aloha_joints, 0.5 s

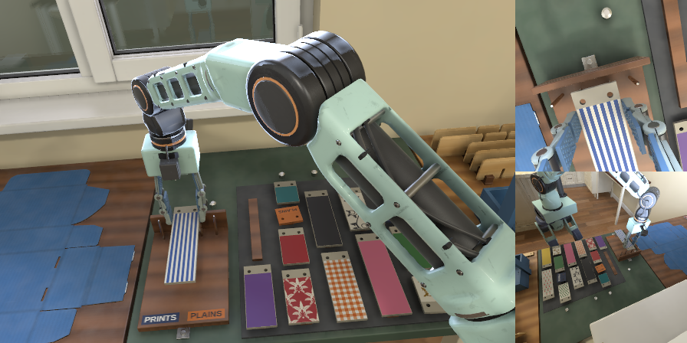R joints -22 53 -5 63 4 64 37, 631 216 110, 0 0 -100, -34 -94 0, 55. Torso joints 302. Camera -15 299 703, 73 -28 -62, -40 -91 -5
[-0.387, 0.918, -0.085, 1.097, 0.078, 1.126, 0.652, 0.40, 0.302]

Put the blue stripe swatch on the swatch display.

[-0.471, 0.952, -0.080, 1.052, 0.079, 1.136, 0.740, 0.33, 0.302]
